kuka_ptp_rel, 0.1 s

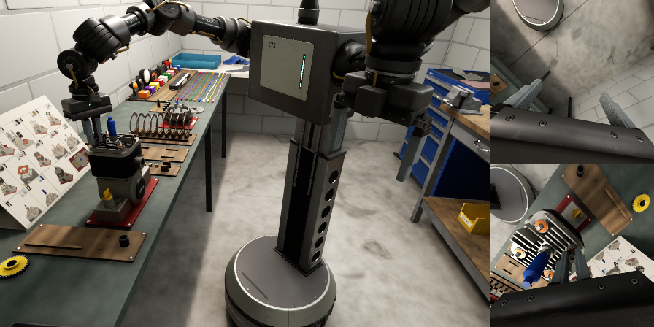R joints 109 0 -141 49 -60 47 -141, 687 -179 1064, 0 0 -100, 97 25 0, 12. L joints -20 135 20 103 -72 39 126, 440 486 1226, 0 0 -100, 0 100 0, 110. Torso joints 795. Base. Camera 866 689 1442, -57 -66 -49, -77 63 5

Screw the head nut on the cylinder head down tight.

R: PTP_REL {A1 -0.44, A2 0.10, A3 1.53, A4 -0.98, A5 -2.20, A6 -0.87, A7 5.00}
R: GRIP(0.0)
